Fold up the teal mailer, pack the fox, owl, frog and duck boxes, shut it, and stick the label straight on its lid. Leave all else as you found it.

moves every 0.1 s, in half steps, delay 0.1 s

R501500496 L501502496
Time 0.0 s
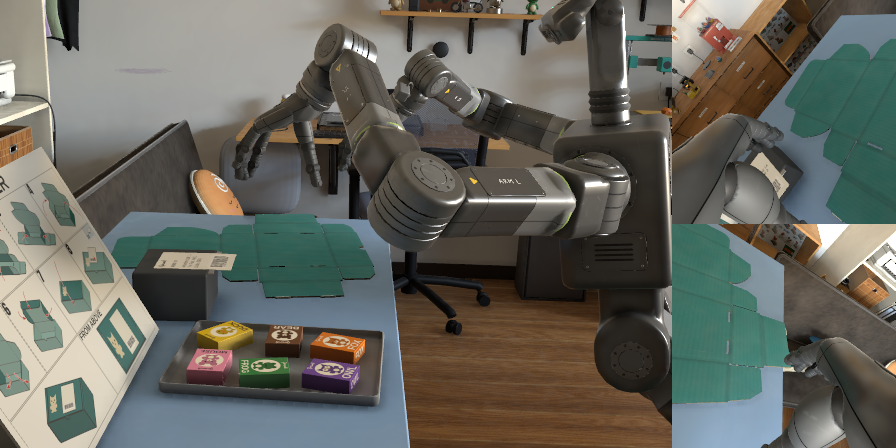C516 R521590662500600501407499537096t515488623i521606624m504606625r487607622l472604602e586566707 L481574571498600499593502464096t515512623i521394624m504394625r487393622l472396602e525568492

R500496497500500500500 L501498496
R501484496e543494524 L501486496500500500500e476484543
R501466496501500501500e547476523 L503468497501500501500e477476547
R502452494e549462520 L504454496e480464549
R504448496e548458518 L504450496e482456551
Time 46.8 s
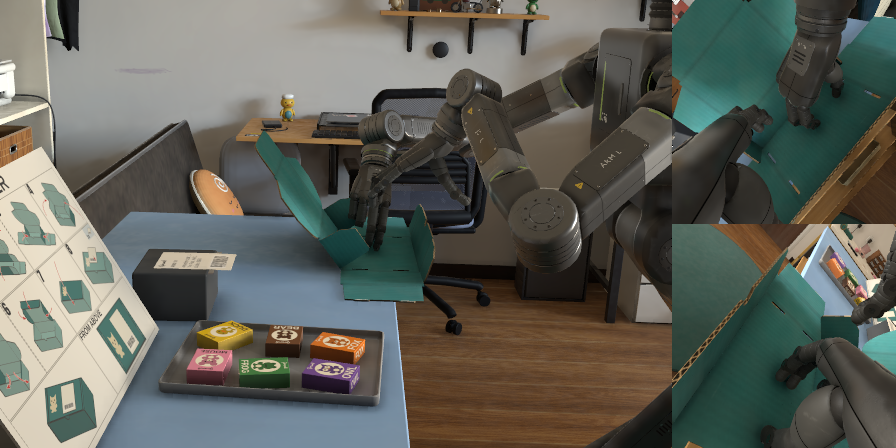C516 R522618635487599499496498400048t515515624i524578625m506578625r490540566l478539560e579578711 L541596609512599496594488469096t515530612i521375611m504375613r487374609l471379588e577586536

L493556499t500493504i500513509m500513509r500513509l501510509
L493554496t500496502i500513508m500513507r500513508l500511509
Ri501506500 L493550496t500497501i500507504m500505503r500506503l500506505
L494542498t500496502i500506503m500505502r500505502l500504503
L493536499t500494503l500503502
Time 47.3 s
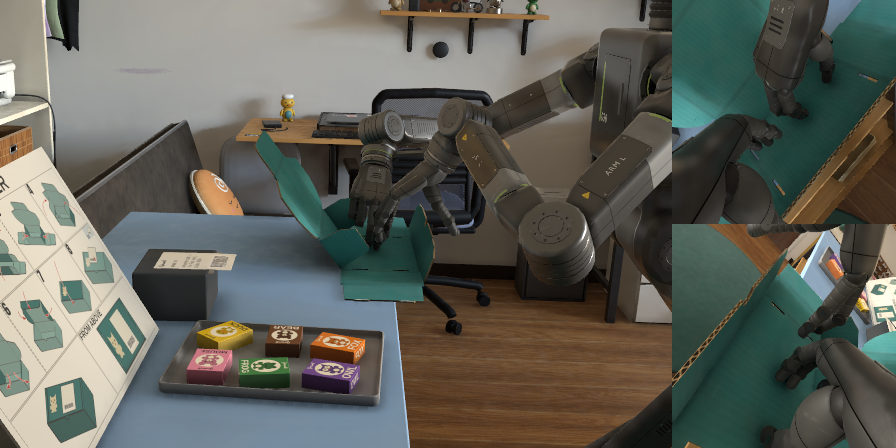C516 R522618635487599498496498400048t515515624i524578625m506578625r490540566l478539560e579578711 L540608609514599495594485469096t515520619i521392623m504391624r487391620l472393601e581590535

L491534498t500496502m500501500l500502501
Ri501505501 L491532498t500489502i500508502m500505501r500501501
L494530498t500497502i501500500m500500501
Rt499499501 L496528499t500493503i500502501m500502501
L497528497t500501501i500496499m500498500
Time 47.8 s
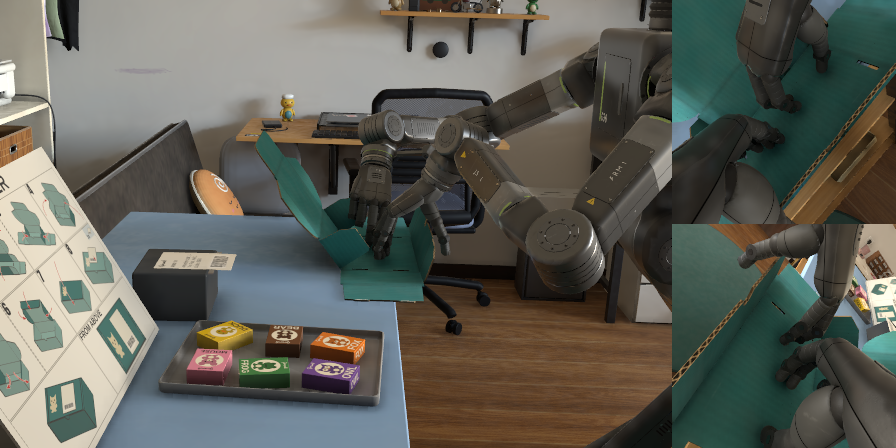C516 R522618635487599498496498400048t515515624i524578625m506578625r490540566l478539560e579578711 L539616609514599495594486469096t515511623i521397625m504395625r488393622l472398604e584592534

R499526501t499496500i501508500m500503500 L497530497t500502500
R499510501t500489500i501514500m500508500
R499488501t500481499i502522499m500513500 L498526496m500496501
R498458511t500478499i502527498m500516500 Lm500494501
R496430523500502500500t501484499i500514499m500517500
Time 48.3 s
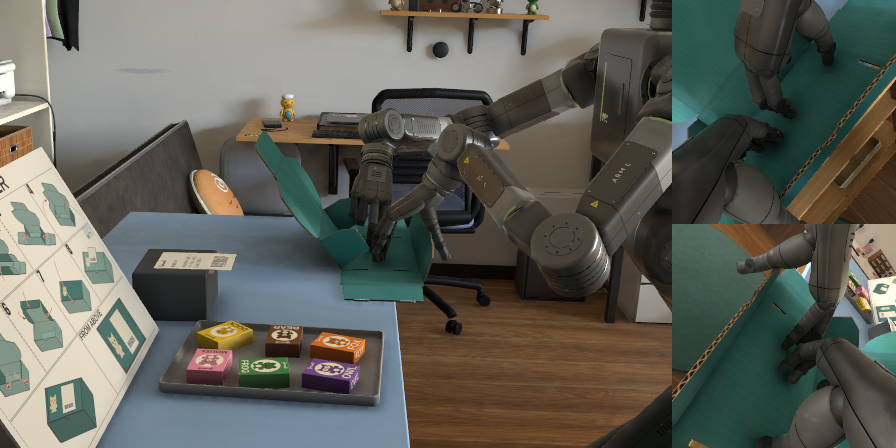C516 R522616635488599499496499400075t514502624i525596625m507588625r490540566l478539560e579578711 L538617609510599497594490468096t515514622i521395624m504398624r488393622l472399604e586593534

R501424535500504500500t501489499i498505500m500515500 L502526494m500492501
R508432539499508499500i499501500 Lt501497501m500491501
R521454548497516497500i499500500e535476566 Lm501490501
R536472556496526496500 L501526496t501497501m501489501
R551486561493532493500
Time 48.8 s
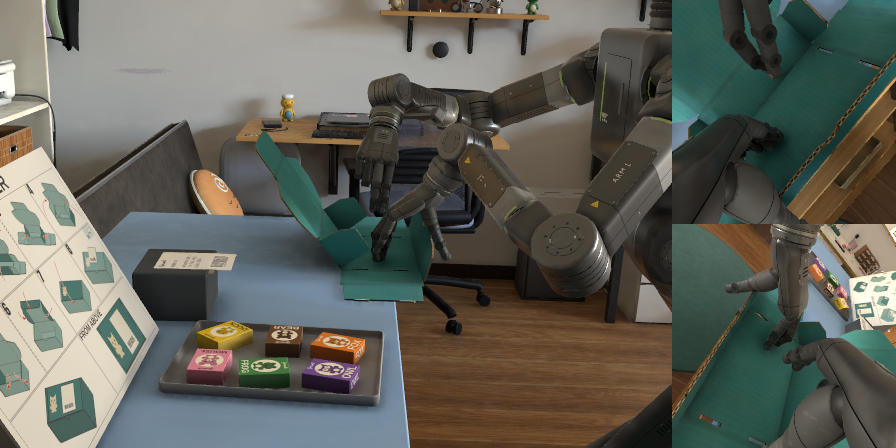C516 R526600646488599499488497401096t515488623i524606624m507606626r490540566l478539560e581571720 L538617609509600497594490468096t516513622i521395624m504397625r488393622l472398604e586593533

R555492562493534493500 Lt500497501m500488500
R553492560493534493500 Lm500487499
R553492560493534493500 Lm500486499
R555494562493536493500 Lt500498500
R554494563494536495500 Lm501485498
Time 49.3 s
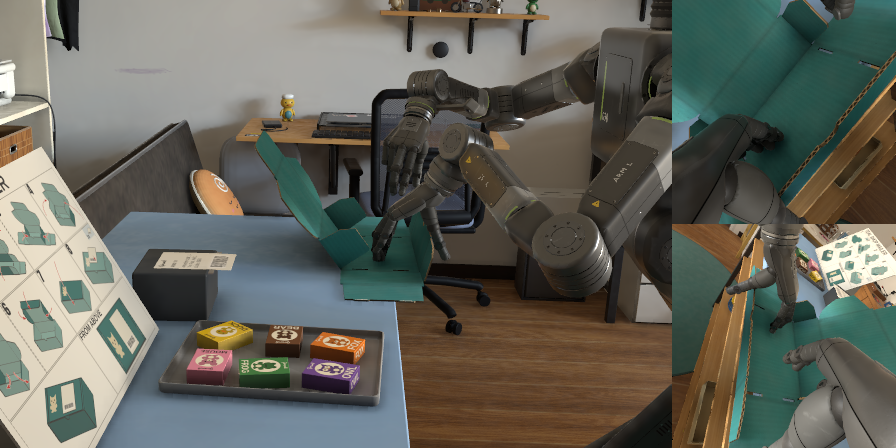C516 R541597662491600495458492409096t515487623i524606624m507606626r490540566l478539560e600568739 L539617609509600497594491469096t515512623i521395624m504397626r488393622l472398604e586593533

R552502556493532496500 Lm501484498
R550512547491528498500 Lt500500499
R547536531487522502500 Lt500502499m501484498
R543558514485516508500 Lt500503499m501484497
R543574503485510511500 Lm501483497
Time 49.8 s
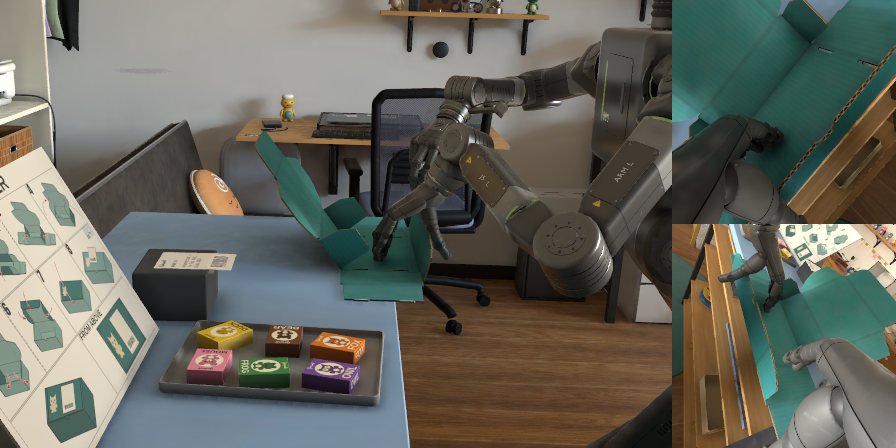C516 R555601673489599488437484424096t515487623i524606624m507606626r490540566l478539560e623558753 L539617609509600497594490469096t514514621i521395624m504396626r488393622l472398603e586593533

R538576499484508512500
R510568498488510511500 Lt501499501
R474556499492512506500 Lt501497502
R454532497499512501500 Lm500491499
R456510498504510496500 Lm500492499
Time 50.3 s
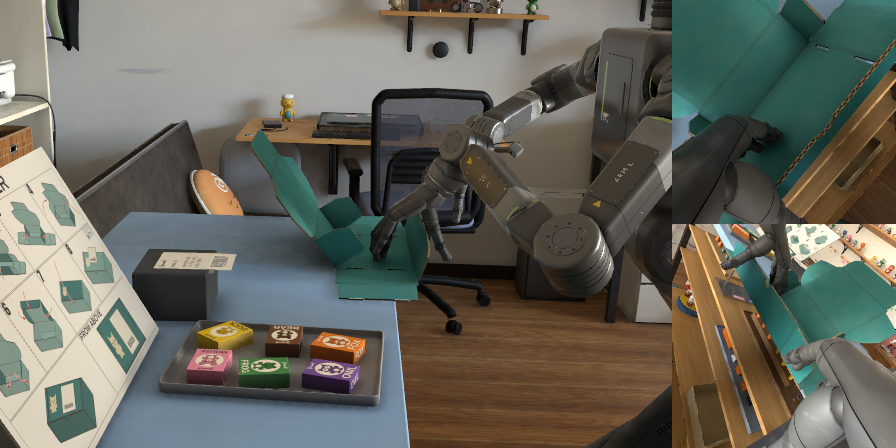C516 R558617674480596479432471432096t515487623i524606624m507606626r490540566l478539560e633557755 L539617609508600497595491469096t515513622i521395624m504389624r488393622l472398603e586593533

R460494497508508491500 Lm500493499
R464492495509506490500 Lm500497500
R465490488509510490500 Lm500500501
R465488480511514488500 Lm500502502
R464486468513518485500m499502499e452534476 Lm500504503
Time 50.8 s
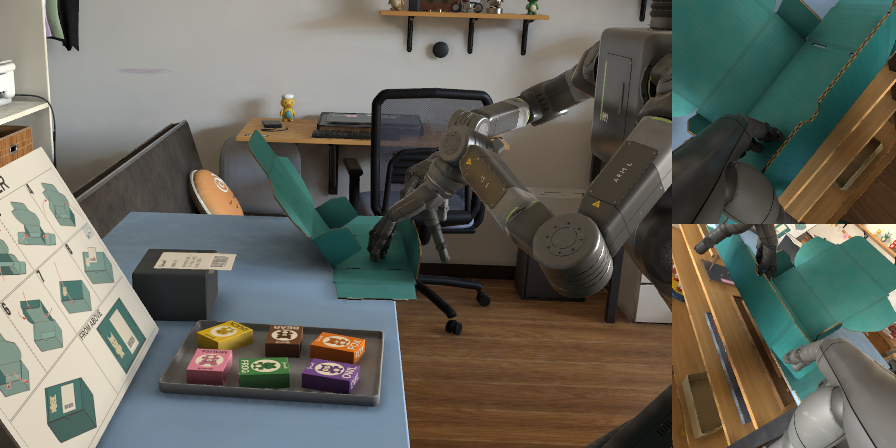C516 R550616673486598487425481436096t515487623i524606624m507605626r490540566l478539560e626565751 L538618609508600497594491469096t515512623i521395624m504385623r488393622l472397603e586593533

R463486460515520484500 Lm500505503
R468486448513522482500 Lm500507503
R475484438513522479500 Lm500508503
R488486428512522481500 Lm500509503
R498488424510520482500m500500501 Lm500511504
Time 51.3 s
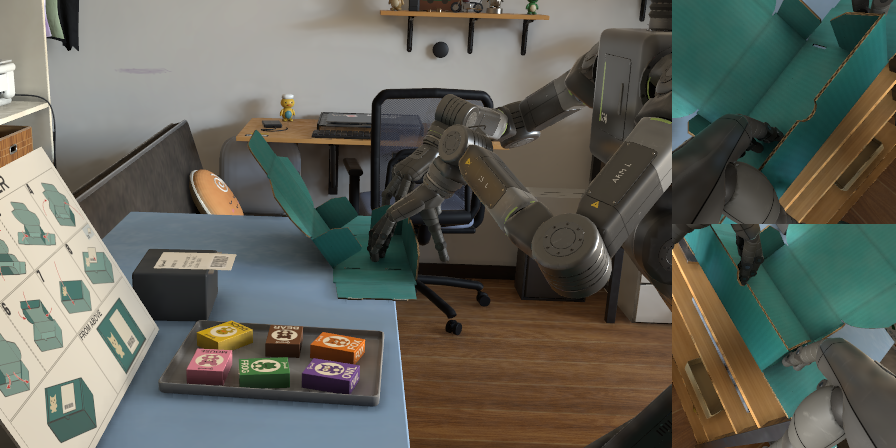C516 R544612662500600500413500450096t515487623i522603625m506607625r490540566l478539560e608577739 L538618610508600497594491468096t515512623i521395624m504386624r488393622l472397603e586594533

R513494428508518485500i502504498 Lm500512504
R522498436506518490500i502503499m500499500 Lm500513504
R529502446504518493500 Lm500514504
R533502454501520496500i502501500 Lm500515504
R522502472500514500500 Lm500516504
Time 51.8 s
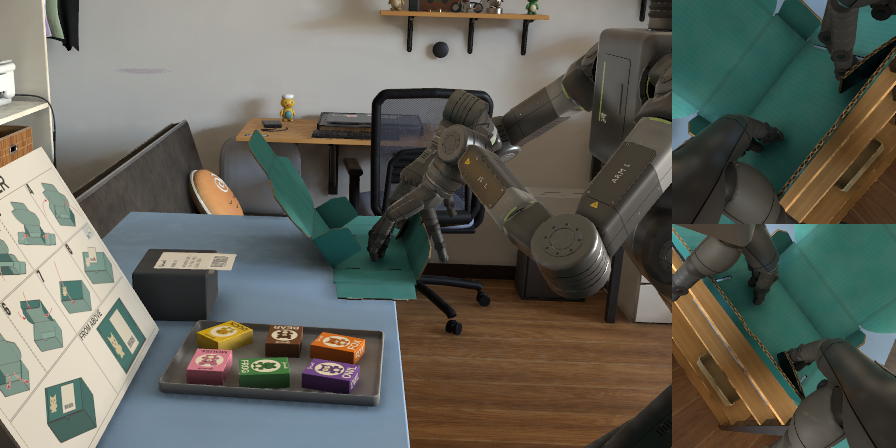C516 R549610646510599504407511466096t515487623i524608623m506606625r490540566l478539560e593585722 L538617610508600497594491468096t515512623i521395624m504387624r488393622l472397603e586594533

R509504487500506500500i501498500 Lm500517504
R500504497i500498501 Lm500518504
Ri500498501 Lm500519504
Lm500520503
Ri500497501 Lm500521503
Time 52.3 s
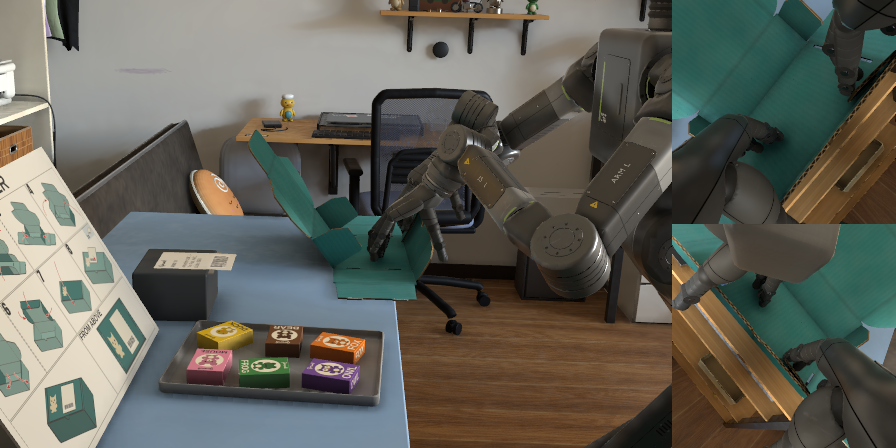C516 R551610644510599503405511471096t515487623i525607624m506606625r490540566l478539560e592587719 L537617610508600497594492468096t515512623i521395624m504388624r488393622l472397603e586594533

Ri499497501e517512502 Lm500522503
Re529536485 Lm499523503
R498502496e539552471
Re542558462 Lm500522503
Re543554458
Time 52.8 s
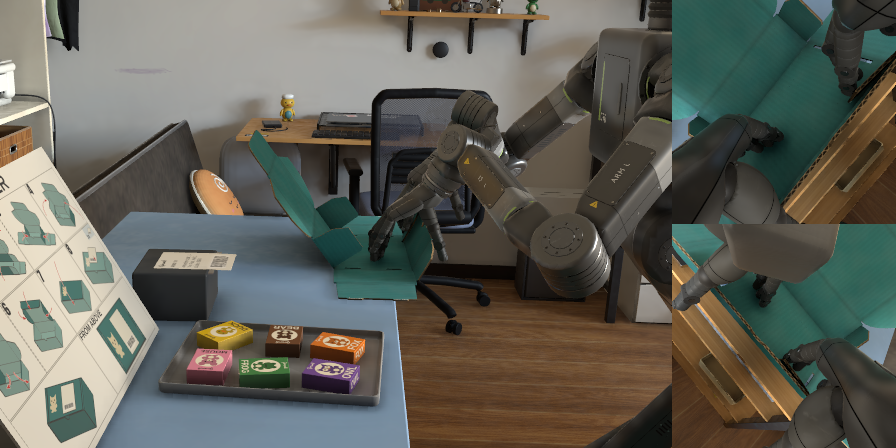C516 R551610644510599503405511470096t515487623i524606624m506606625r490540566l478539560e595593714 L537617610508600497594491468096t515513623i521395624m504394625r488393622l472397603e586593533

Re536544465
Lm500519503
Lt499499500
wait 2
Ri500499500 Lm500518503
R496502499
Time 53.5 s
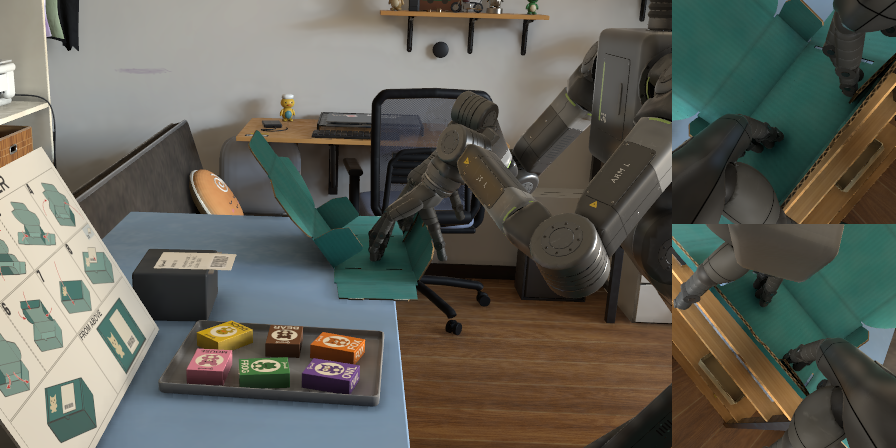C516 R551610644510599503405511470096t515487623i524606624m506606625r490540566l478539560e601602706 L537617610508600497594492468096t515512623i521395624m504395625r488393622l472397603e586593533

R479500511501492499500
R462500525501486499500i500498500 Lt501500500
R450496533500482500500i500497501 Lm500518503
R450492533499482501500i500496501
R457470531497480503500i500501500 Lm500517503
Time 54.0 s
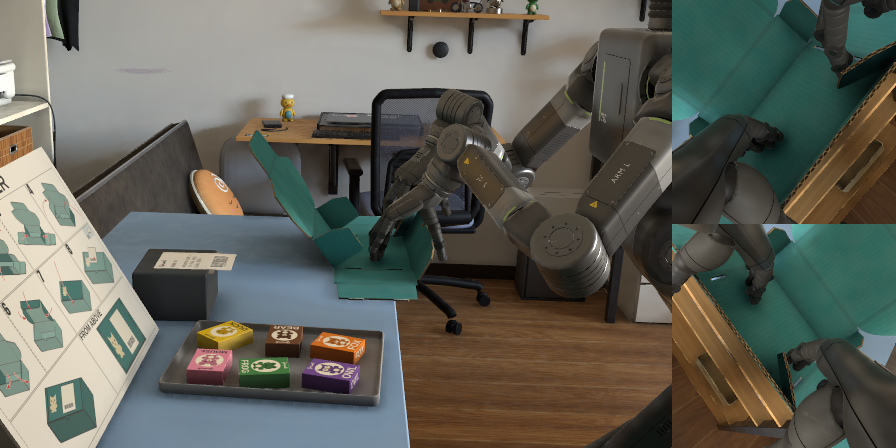C516 R544610649510599504408511461096t515487623i524603625m506606625r490540566l478539560e599599710 L537617610508600497594492468096t515512623i521395624m504395625r488393622l472397603e586593533

R465452528499480504500
R456448525498480506500i500503499 Lm500516503
R440460522496482504500i500502500
R426476520496484504500
R418486521496486504500 Lm500516503
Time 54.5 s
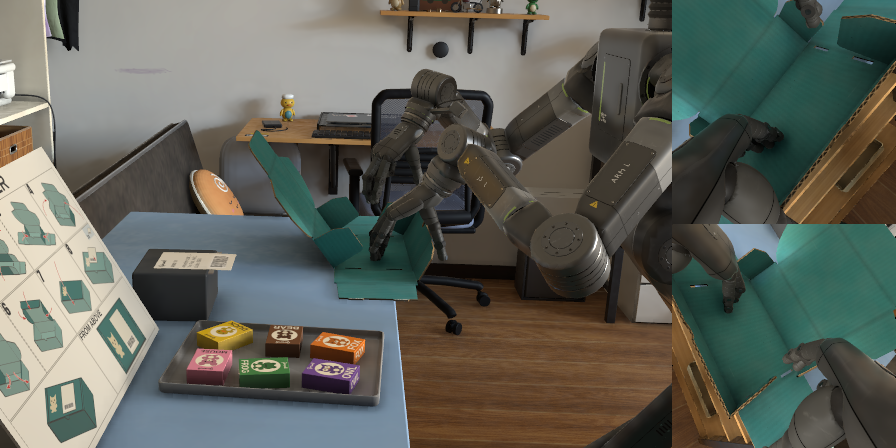C516 R532600657506600503416507446096t515487623i524606624m506606625r490540566l478539560e594591715 L537617610508600497594492468096t516512623i521395624m504394626r488393622l472397603e586593533

R415492521498486506500
R415494521498486506500
R429500517496488504500
R446508513496490504500 Lm500515502
R471518506
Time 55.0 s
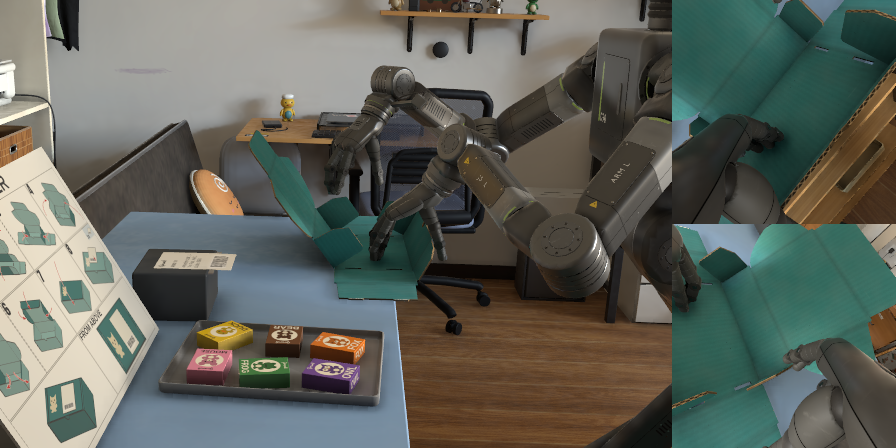C516 R513598662502600501423502436096t515487623i524606624m506606625r490540566l478539560e586585714 L537617610508600497594492468096t516512623i521395624m504395626r488393622l472397603e586593533

R492526501
R511524496 Lm500514502
R521512494
R527506494
R528504493m501500500 Lm500514502
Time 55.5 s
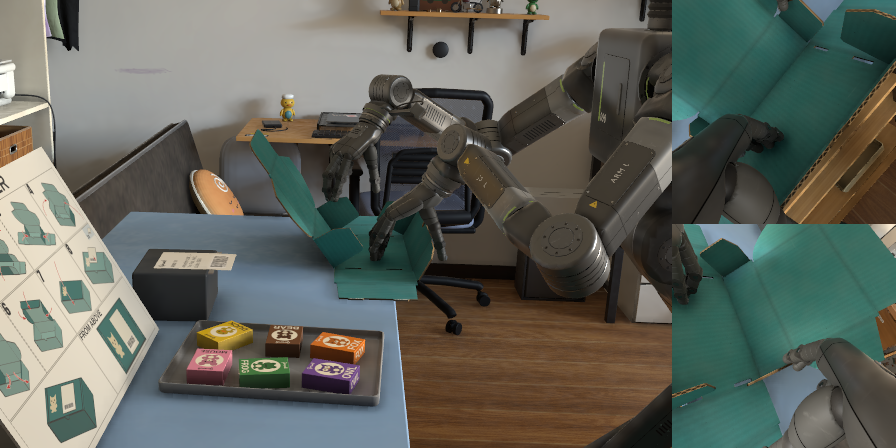C516 R514602662500600500424500435096t515487623i524606624m506606625r490540566l478539560e588587714 L537617610508600497594492468096t516512623i521395624m504394625r488393622l472397603e586593533

R527508494
R524510494 Lm500513503
R522512493
R522512493
R513490498501498499500i499498501m502501501
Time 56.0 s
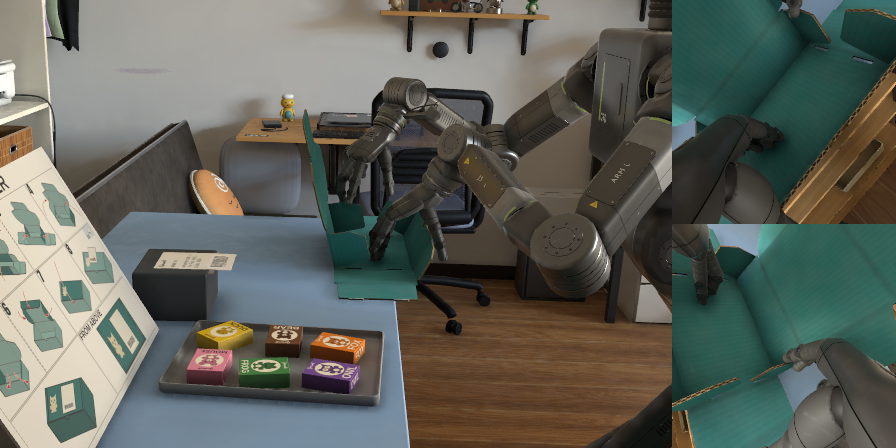C516 R521603661499600500424500436096t515487623i525607624m505605625r490540566l478539560e593589717 L538617610508600497594491468096t516512623i521395624m504394625r488393622l472397603e586593533

R502464507501496499500
R506456532501488499500
R521468561500476497500e529480549
R536484586499468499500i500501499m499500499
R544494595497466500500
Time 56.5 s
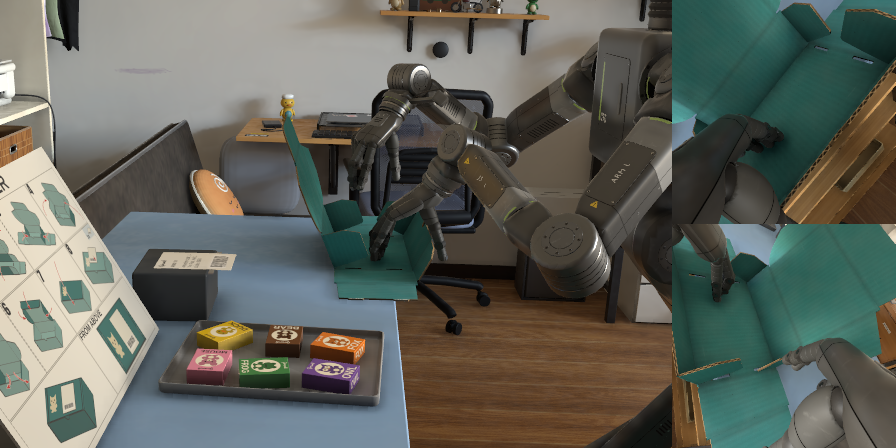C516 R525596670500600500431500427096t515487623i524604625m507607626r490540566l478539560e594586722 L538617610508600497594491468096t516512623i521395624m504394625r488393622l472397603e586593533

R547508601492470506500
R547522598482476511500
R544536592475482516500e621512551
R539544580471488517500
R532552555468494518500 Lm501513502
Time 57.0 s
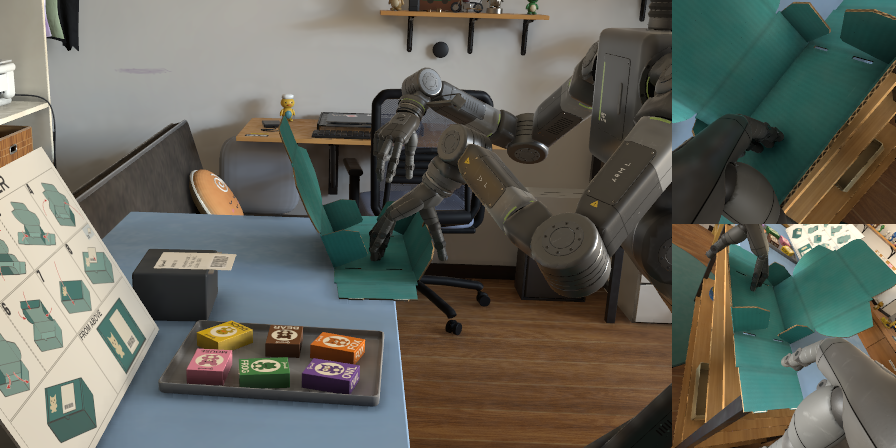C516 R538600694491599486450483415096t515487623i523601626m506607625r490540566l478539560e616585737 L538617610508600497594492468096t516512623i521395624m504394625r488393622l472397603e586593533

R526558531467498519500
R522562517467500519500
R521562513466500518500
R521562513466500518500
R520562510468500518500
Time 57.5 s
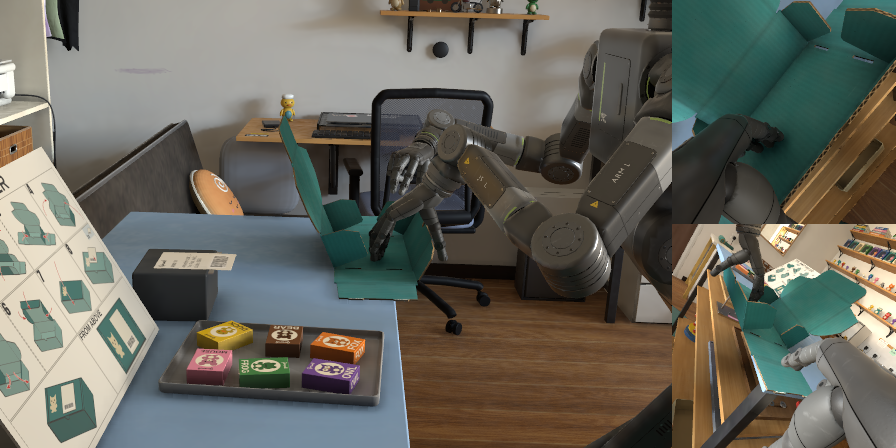C516 R544614701476587457457451425096t515487623i523601626m506607625r490540566l478539560e636595733 L537617609508600497594491468096t516512623i521395624m504394625r488393622l472397603e586594533

R513542506479500511500 Lm500513503
hold
R497502497 Lm500512503
hold
hold
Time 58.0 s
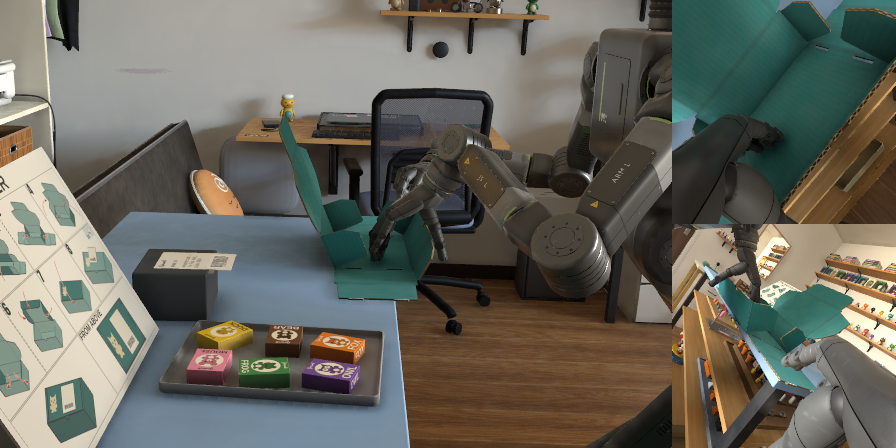C516 R547621702470579447460439432096t515487623i523601626m506607625r490540566l478539560e640602726 L538617610508600497594491468096t516512623i521395624m504394625r488393622l472397603e586593533

hold
hold
hold
hold
hold
Lm500512504
hold
hold
Lm500512503
hold
hold
Lm500512502
hold
hold
hold
hold
hold
Lm500511502
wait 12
Lm500511503
hold
hold
R497506497499500501500 Lt499498501m500510503l500501501
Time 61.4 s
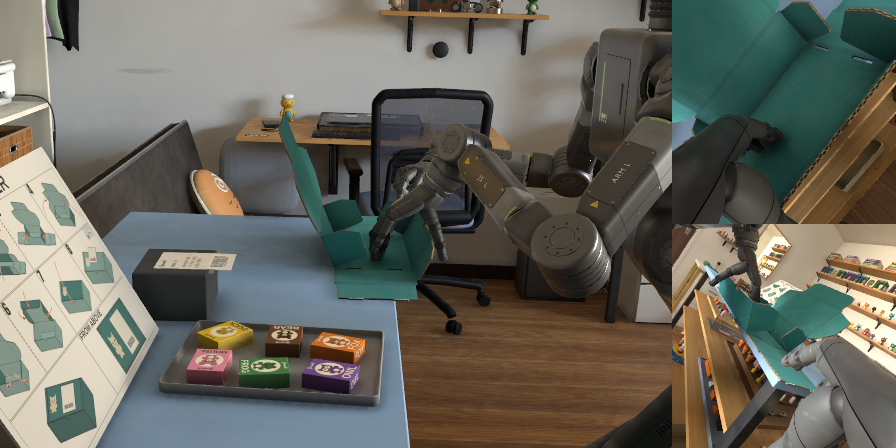C516 R547621702470579447460439431096t515487623i523602626m506607625r490540566l478539560e640601726 L538617610508600497594491468096t516512623i521395624m504393625r488393622l472397603e586593533

R497534492492504506500 L501526496t499488502i500506501m500509501r500506500l500505503
R496566486484510510500 L497526497t500483501i500511501m500512500r500512500l500509505
R495584482479512511500 L494526498t500498501i500511501m500513501r500511500
R489574479482512511500 L493524499498498487500i500511500m500515502r500511500l501510504
R473546473488508508500 L493524499i500512500m500515501r500512500
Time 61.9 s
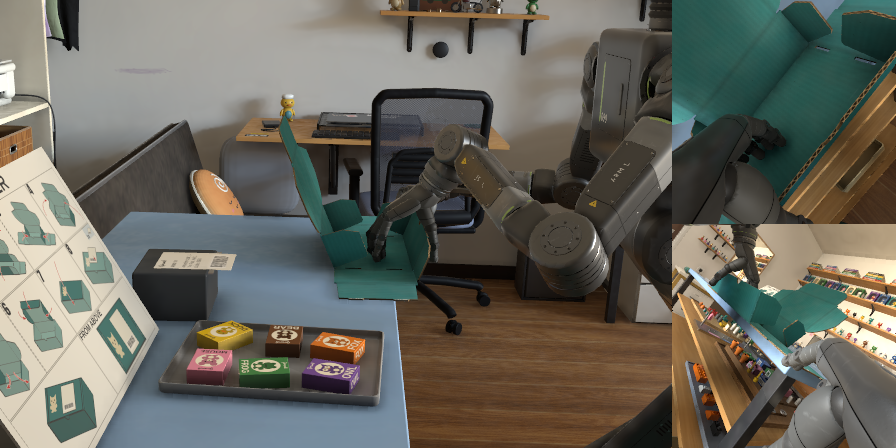C516 R546633699461571441461429441096t515487623i523602626m506607625r490540566l478539560e641607718 L536618610508600497594491468087t515503625i521404625m504399624r488405622l472407608e585593534

R459514471495502503500t500505502i500499500m500496501 L493526499i500512500m500514501r500511500l500505501
R459478480500494500500t500508502i500501500m500498501 L493526499t501500500i500506500m500514501r500505500l500503500
R472456489503486500500t500513503i500499500m500496501r500500498l501500498 L494526498496498489500i500506500m500513501r500502500l500503500
R484442497503482500500t500517503i500498501m500494501r500500497l501500497 L496526496t500494501i500502500m500501501r500499500l500500499
R484438497500478500500m500495500r500500497 L496526496t500492502i500501501l500499500
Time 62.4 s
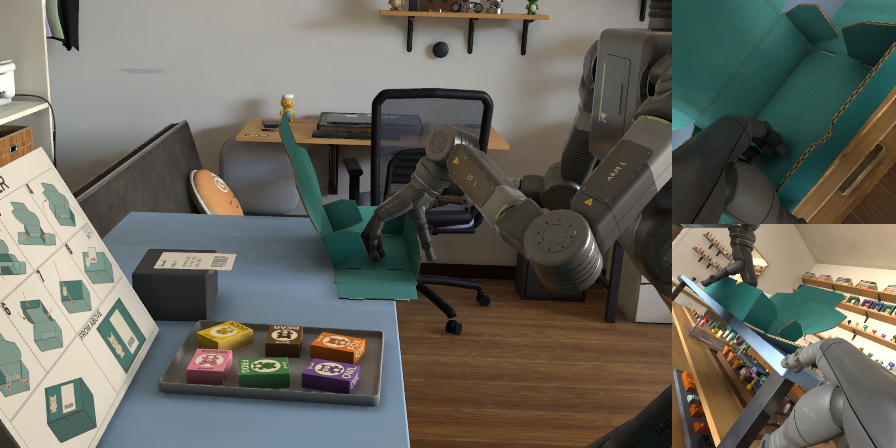C516 R539631695461567437465426442088t515497625i523598627m506602626r490540565l479539559e633609714 L533618611509600498595490469079t515508624i521417625m504410624r488416622l473415609e584593536

R482440490501472499500t500510501i500498500m500496500r500500497l501500497 L498526496t500490501i500503500m500501501r500501500l499500500
R480442480501466499500t500503500i500499500m500500499r500500497 Lr500503500l500502500
R478442473501464499500t500504499i500498500m500498499r500500497l500500498 Lt500494500i500503500m500500501l500503500
R478442467501464499500t500505499i500497501m500497500r500500497l500500498 Lt500494500i500504500m500501501r500503500l500503500
R479440460504466498500t500506499i500495500m500497500r500500497l500500498 Lt500493500i500505500m500502501r500503500l500503500
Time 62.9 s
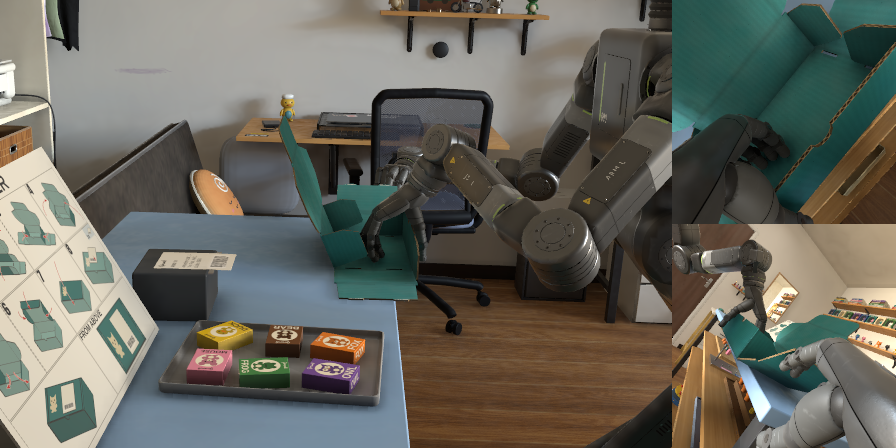C516 R535616691480568430481427434069t515511627i523595627m506595626r490540560l479539555e619603720 L532618612510599498595490470064t515497626i521420624m504414624r488418622l473417609e583593537

R479440452504468498500t500501499i500497500r500501497l500501498 Lt500492500i500506500m500502501r500503500l500503500
R478446443504474498500t500503499i500496499m500498500l500501498 Lt500492499i500507500m500504501r500503500l500503500
R475454438503482500500t500506498i500495499m500496499 Lt501492499i500508500m500505501r500503500l500503500
R475460435503490500500t501508498i500493499m500494499r499501499l500501499 Lt501491499i500511500m500507501r500505500l500505500
R475468432503494500500t501511497i500489498m500489498l500501499 Lt500490499i500513500m500509501r500507500l500506500
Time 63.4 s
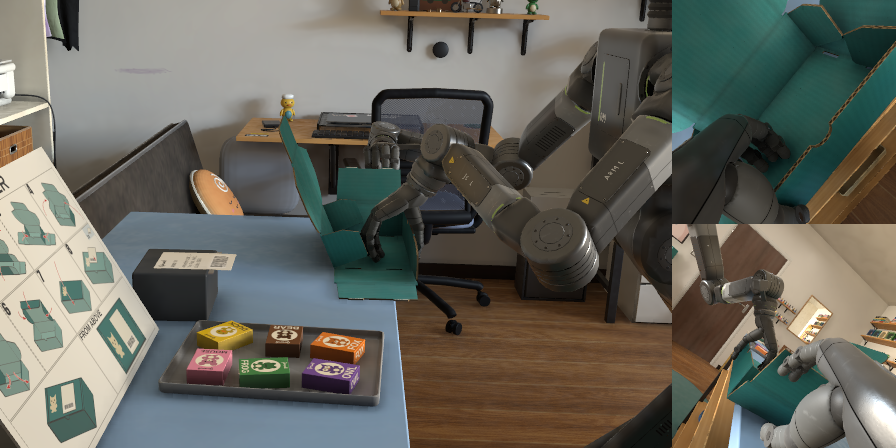C516 R531602678496570429497429430053t515519625i523587627m506588625r490541557l479540552e604597718 L531618612510599498595490470053t515487625i521422625m504416624r488423622l472421609e583593537

R475476432t500488500i501499499m500497500r500499507l500499506 Lt500494500i500510500r500506500l500506500
R475484432503500500500r500499507e483498483 Lt500496500i500508500m500506501r500506500l500505500
R479494436503500500500m500504501l500499504e489500485 Lt500499499i500507499m500502500
R481500440503500500500r500500502l500500502 Lt500500499i500506500
R484510443503500500500i500502500r500500502l500500502 Lt500501500m500499500
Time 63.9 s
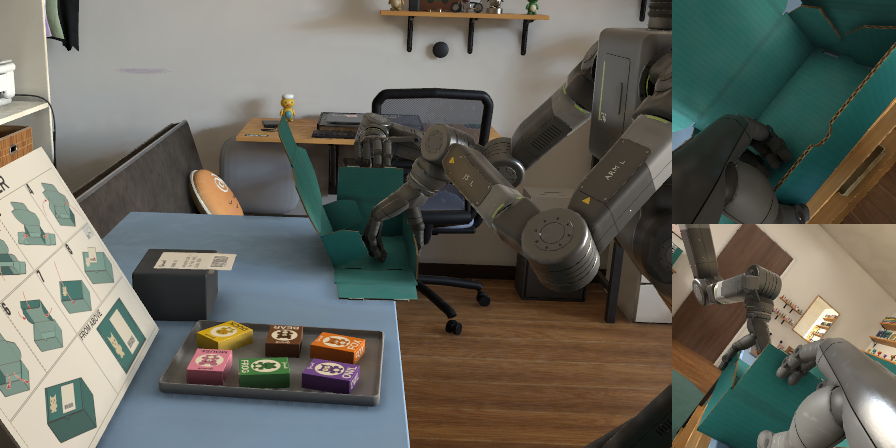C516 R526597662498572431498431428059t515510624i524583626m506584625r490540563l478540557e597596712 L532618612510599498595490470046t516487625i521426625m504425625r488432622l472429609e583593537

R486516450506502500500i500502500r500500502 Li500505500
R492524458506500500500l501500501 Lt499499500i500507500m500501500r500502500l500503500
R495528463506500500500i500503500
R495530472507500501500 Li500506500
R497530479508502499500 Lt499500500
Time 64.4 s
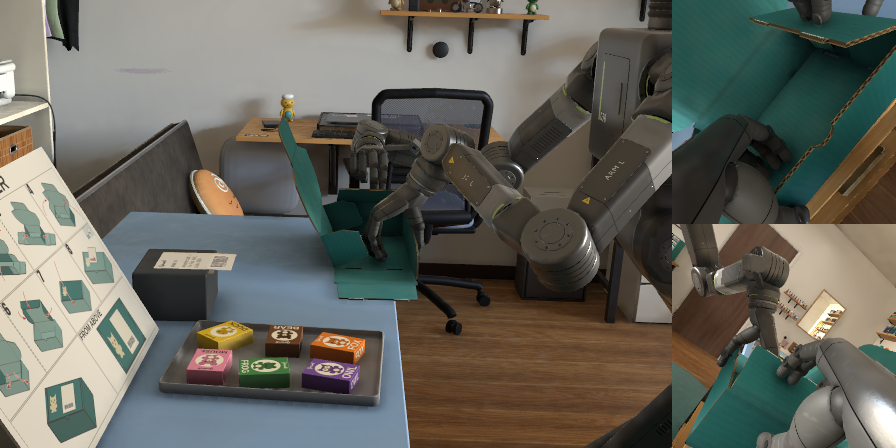C516 R524602652498575434498434425060t515509624i524585625m506583625r490540566l479540559e594597706 L531618612510599498595490470047t515488624i521427625m504426625r488434622l472432609e583593537

R498520487i500499500 L512526492t500502500i500500501m500496501r500494501l500495501
L515526492t500506500i500490501m500488501r500487501l500485501
Rm499502502 L519524490t500509500i500484500m500484500r500481500l500477499
L518524492t500496500i500496500m500498500r500491499l500489499
Rm500502502 L512518492t500499500i500493499m500496500r500492499l501495499
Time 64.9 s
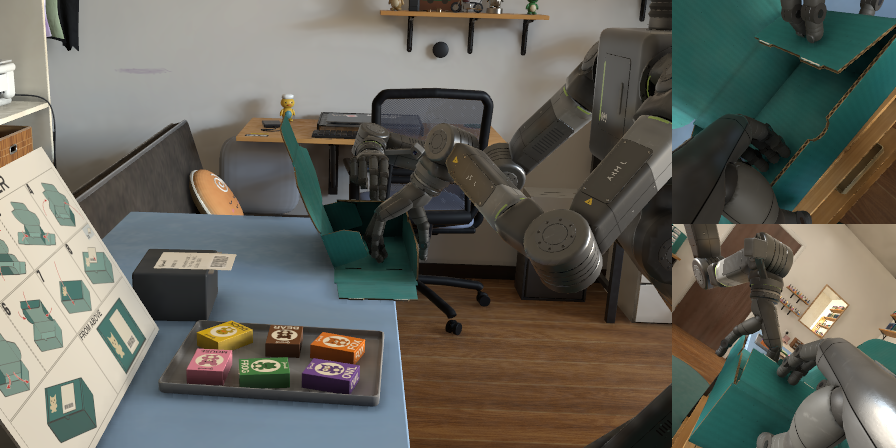C516 R524604650497576435498435424061t515509624i524585625m506584625r490540566l479540559e595598705 L534617611510599498595490470063t515495625i521418626m504416625r488418623l472412610e584593536

L509510492t500504500i500489499m500492500r500491499l501495498
L509504492t500512500i500483499m500485500r500486500l500489496
L507492493t500501500i500493500m500495501r500499500l500497499
R498508496 L504466496t500502499i500491499m500493500r500498500l499496499
L503440497t500506500i500495500m500491500r500494500l499493497
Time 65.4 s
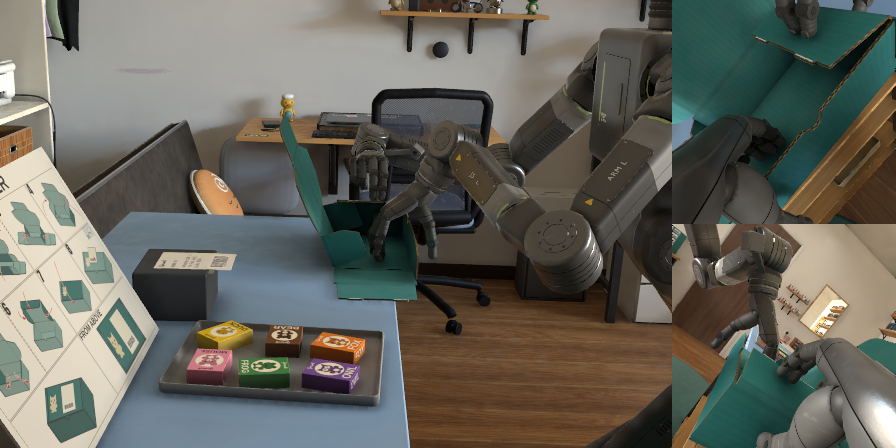C516 R524604650498576435498435424062t515509624i524585625m506587626r490540566l479540559e595598705 L536616610513599496594487470077t515497625i521404625m504406625r488409622l473409608e584593536

Rm500498500 L498428496499498499500t500514499i500491500m500489500r500486500l500492496
Rm500497500 L491432492499492499500t500516497i500490498m500488499r500486498l500487493
L473448482500482497500t500516493i500488494m500487495r500485495l500485490
Rm499496499 L459464471501474499500t499514493i500488493m500488493r500489495l500488492e472476513
L447476466500468500500t500509495i500492495m500492495r500490495l500493495e475476510
